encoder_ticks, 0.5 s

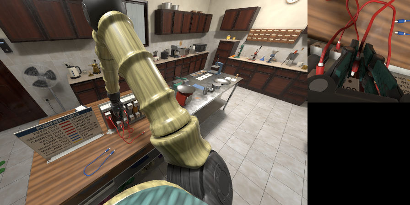R joints 136 9 -13 108 7 -28 -6, 693 -399 236, 0 0 -100, 27 96 0, 13. Torso joints 824. Base. Head -54 36. Camera 103 -71 845, 48 -65 -59, -81 -59 0
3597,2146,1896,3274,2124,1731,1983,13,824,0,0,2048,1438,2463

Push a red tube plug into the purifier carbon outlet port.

3588,2147,1897,3255,2124,1721,1984,0,824,0,0,2048,1438,2463
